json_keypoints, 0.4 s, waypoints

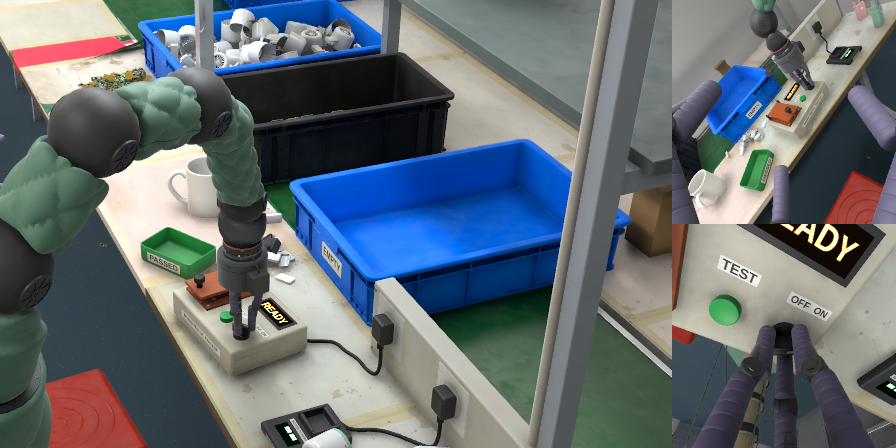R 520 -340 78, 0 0 -100, 25 -97 0, 17. L 493 59 325, 0 -99 -15, -99 2 -12, 102. Camera -971 -733 1209, 85 14 -52, 18 -98 4
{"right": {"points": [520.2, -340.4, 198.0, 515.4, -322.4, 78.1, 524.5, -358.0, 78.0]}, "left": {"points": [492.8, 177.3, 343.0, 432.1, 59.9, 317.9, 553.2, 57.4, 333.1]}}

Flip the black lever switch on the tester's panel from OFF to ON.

{"right": {"points": [520.7, -340.5, 198.3, 514.4, -316.2, 78.3, 526.7, -364.5, 78.3]}, "left": {"points": [492.5, 177.5, 342.8, 431.9, 59.9, 317.7, 552.9, 57.5, 333.0]}}
